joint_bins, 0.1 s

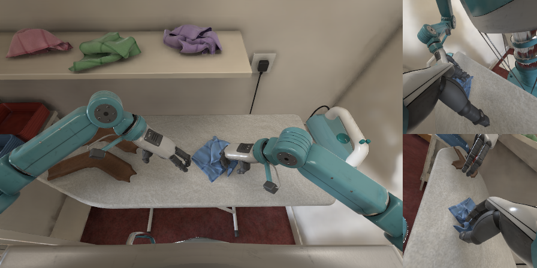R joints 22 39 -45 122 42 -67 -1, 357 -101 929, 0 -1 -100, 55 83 -1, 28, tips 15 25 125, 21 68 125, 4 68 125. L joints 39 39 -49 115 79 -79 -44, 343 103 983, 0 0 -100, 19 98 0, 96, tips 15 12 123, 21 -106 124, 4 -106 125. Torso joints 410. Base. Head 0 54. Camera 110 0 1457, 58 0 -81, 0 -100 0

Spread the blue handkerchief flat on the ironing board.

127 127 127 125 127 130 127 73 128 128 128 128 128 128 128 128 128 128 128 128 128 128 128 128 255 128 128 128 128 128 128 128 128 128 128 128 128 128 128 128
